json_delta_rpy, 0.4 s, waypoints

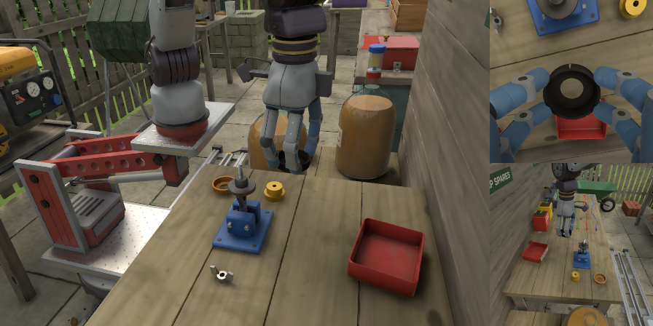R 721 -399 180, 0 0 -100, 21 98 0, 38, tips 19 -27 146, 18 28 146, -18 28 146, -18 -27 147. Base. Camera 804 -867 452, -28 81 -52, 95 30 -5

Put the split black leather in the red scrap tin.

{"arm": {"position": {"x": 97.9, "y": -4.4, "z": -48.9}, "rotation": {"roll": 0.0, "pitch": -0.3, "yaw": 0.0}, "grip": 0.18, "thumb": {"thumb_x": 0.0, "thumb_y": 7.5, "thumb_z": -2.0}, "index": {"index_x": 0.0, "index_y": -11.5, "index_z": -3.0}, "middle": {"middle_x": 0.0, "middle_y": -11.5, "middle_z": -2.5}, "ring": {"ring_x": 0.0, "ring_y": 11.5, "ring_z": -3.0}}}
